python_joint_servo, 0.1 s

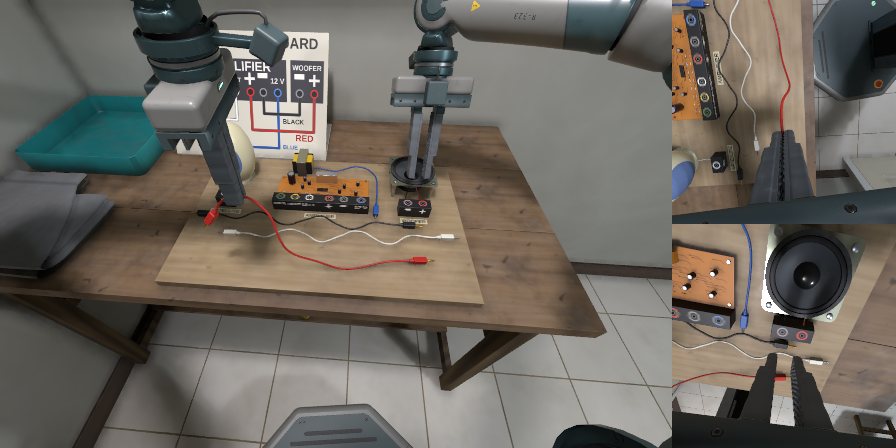R joints 108 32 -106 88 -55 98 58, 565 -187 930, -40 3 -92, -8 -100 0, 18. L joints 121 35 -94 125 -62 88 -4, 433 126 1009, 0 2 -100, -100 4 0, 2. Torso joints 568. Camera 133 -4 1290, 65 -3 -76, -5 -100 0
right.servo_j([1.883, 0.566, -1.846, 1.531, -0.963, 1.703, 1.007])
right.gripper.move(0.018)
left.servo_j([2.113, 0.608, -1.647, 2.182, -1.081, 1.534, -0.068])
left.gripper.move(0.002)
torso.move(0.568)

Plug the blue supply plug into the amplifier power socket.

right.servo_j([1.861, 0.511, -1.845, 1.502, -0.951, 1.674, 1.048])
left.servo_j([2.057, 0.618, -1.747, 2.248, -1.209, 1.573, -0.092])
left.gripper.move(0.000)
